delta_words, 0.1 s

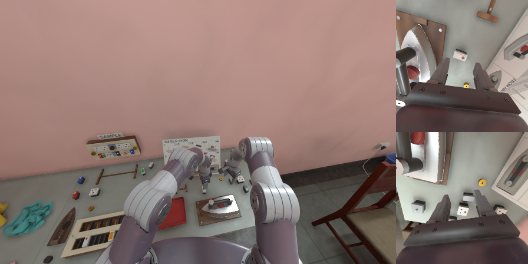R 206 782 475, -1 100 0, -58 -1 81, 57. L 35 802 452, 0 100 0, -26 0 96, 57. Base. Camera 910, 0 64 77, 100 0 0

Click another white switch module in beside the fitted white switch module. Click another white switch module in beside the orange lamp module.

R right 67 down 2 away 13 cw 8 tipright 1 L right 12 down 24 near 2 cw 7 B500500500
